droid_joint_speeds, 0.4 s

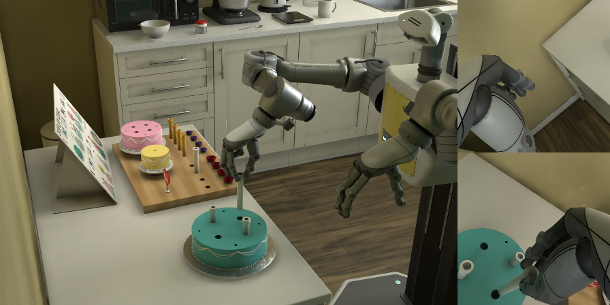R joints 95 27 -71 105 61 -95 96, 624 100 214, 0 0 -100, 100 -2 0, 11, tips 16 35 134, 26 60 136, 7 64 135, -12 47 60. L joints 83 119 -64 103 -71 69 -172, 463 500 344, 1 0 -100, -100 0 -1, 104, tips 9 10 133, 25 -112 135, 6 -113 135, -11 -113 131. Torso joints 581. Base. Camera 956 1390 947, -20 -87 -45, -97 23 -1

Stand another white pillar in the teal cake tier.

[-0.10, -0.03, -0.07, 0.02, -0.12, 0.04, 0.05, 1.00, 0.000, 0.000, 0.000, 0.000, 0.000, 0.000, 0.000, 0.000, 0.000, 0.000, 0.000, 0.000, 0.00, 0.00, 0.00, 0.00, 0.00, 0.00, 0.00, 0.00, 0.000, 0.000, 0.000, 0.000, 0.000, 0.000, 0.000, 0.000, 0.000, 0.000, 0.000, 0.000, 0.000, 0.000, 0.000, 0.000]
